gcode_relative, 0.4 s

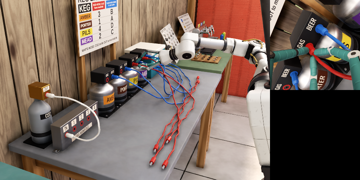R 789 -352 184, 91 7 -40, -40 -3 -92, 12, tips 0 -22 199, 9 -1 194, -6 0 194. Base. Camera 35 956 643, 48 -80 -37, -86 -51 0

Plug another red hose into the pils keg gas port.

G91 G1 X-1.4 Y-0.2 Z0.6 A0.0 B0.0 C0.0 S18.5
M100 (index) 31.1 18.4 13.1
M100 (middle) -33.8 18.0 15.2
M100 (base) 0.1 -0.1 0.0
